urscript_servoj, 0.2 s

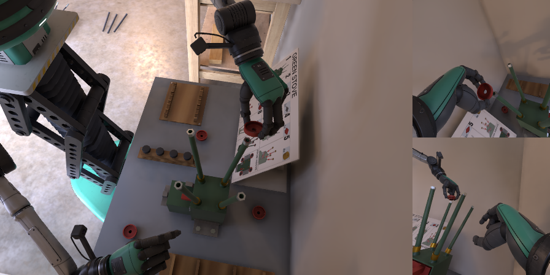R joints -4 12 32 67 130 -75 -103, 430 -360 273, 75 58 -30, 38 -2 92, 20, tips 15 23 124, 15 71 125, 7 43 74, -10 40 66, -21 39 60. L joints 72 15 -80 72 68 -34 18, 576 -131 406, 8 -34 -94, -71 64 -29, 35, tips 15 -20 124, 24 -72 125, 5 -69 125, -10 -42 56, -22 -42 51. Torso joints 447. Base. Camera 511 -445 883, -7 49 -87, 99 17 2
servoj([-0.0676, 0.2126, 0.5665, 1.1610, 2.2654, -1.3043, -1.7928]) # right
rq_move(203) # right
set_thumb([0.015, 0.023, 0.124]) # right
set_index([0.015, 0.071, 0.125]) # right
set_middle([0.007, 0.043, 0.074]) # right
set_ring([-0.010, 0.040, 0.066]) # right
set_little([-0.021, 0.039, 0.060]) # right
servoj([1.2623, 0.2580, -1.4031, 1.2534, 1.1940, -0.5954, 0.3137]) # left
rq_move(163) # left
set_thumb([0.015, -0.020, 0.124]) # left
set_index([0.024, -0.072, 0.125]) # left
set_middle([0.005, -0.069, 0.125]) # left
set_ring([-0.010, -0.042, 0.056]) # left
set_little([-0.022, -0.042, 0.051]) # left
set_torso([0.447])
set_base([0.000, 0.000, 0.0000])

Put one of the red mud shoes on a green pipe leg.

servoj([-0.0684, 0.2121, 0.5665, 1.1626, 2.2653, -1.3039, -1.7927]) # right
rq_move(202) # right
set_middle([0.006, 0.044, 0.074]) # right
servoj([1.2553, 0.2617, -1.4068, 1.2679, 1.1731, -0.5922, 0.3343]) # left
rq_move(203) # left
set_thumb([0.017, -0.044, 0.118]) # left
set_index([0.023, -0.060, 0.123]) # left
set_middle([0.006, -0.059, 0.121]) # left
set_ring([-0.011, -0.042, 0.056]) # left
set_little([-0.021, -0.041, 0.052]) # left
